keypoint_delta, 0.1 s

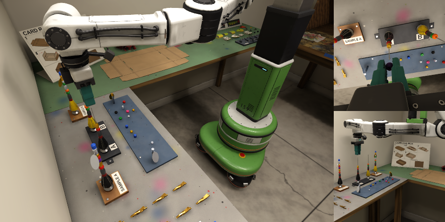R -238 368 479, 0 100 0, -54 0 84, 13. Base. Camera 1447, 0 65 76, 100 0 0

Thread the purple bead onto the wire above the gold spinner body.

R500509500493501510507501489 B500500500
